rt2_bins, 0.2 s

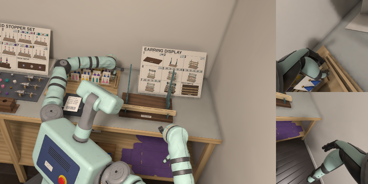R 358 -350 195, -23 13 -96, 84 -48 -26, 81, tips 13 -10 103, 18 89 104, 3 90 105. L 728 365 32, 0 -7 -100, -79 -61 5, 18, tips 13 -24 104, 18 -54 105, 3 -55 105. Base. Camera -275 -558 1089, 62 44 -65, 65 -75 11

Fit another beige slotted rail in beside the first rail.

0 128 128 128 128 128 128 0 128 128 128 128 128 128 128 128 128 128 128 128 128 128 128 247 128 126 128 128 130 128 128 129 128 128 128 128
